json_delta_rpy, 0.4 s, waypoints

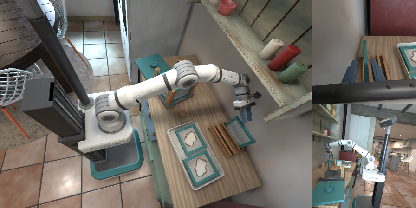R 793 -216 216, 11 -82 -57, -99 -13 0, 31. Base. Camera 124 -370 880, 24 46 -86, 96 -27 13

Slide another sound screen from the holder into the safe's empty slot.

{"arm": {"position": {"x": -1.5, "y": -19.4, "z": -45.9}, "rotation": {"roll": 0.4, "pitch": 0.3, "yaw": -0.5}}}
